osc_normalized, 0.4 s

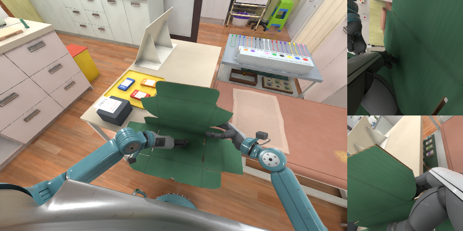R 434 -72 98, 1 99 -14, 92 -6 -40, 51, tips 15 14 124, 21 77 126, 5 83 126. L 398 92 0, 60 -1 -80, -3 100 -4, 96, tips 14 37 105, 22 -131 107, 4 -130 108. Base. Head 12 54. Camera 147 15 553, 57 12 -81, 21 -98 0

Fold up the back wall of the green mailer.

[-0.300, -0.004, -0.126, -0.094, -0.384, 0.077, -0.02, 0.000, 0.000, 0.000, 0.001, 0.015, 0.000, 0.002, -0.007, 0.001, 0.000, 0.000, 0.000, 0.000, 0.000, 0.000, -1.00, -0.007, 0.002, 0.000, 0.000, 0.000, 0.000, 0.000, 0.000, 0.000, 0.000, 0.000, 0.000, 0.000, 0.000]
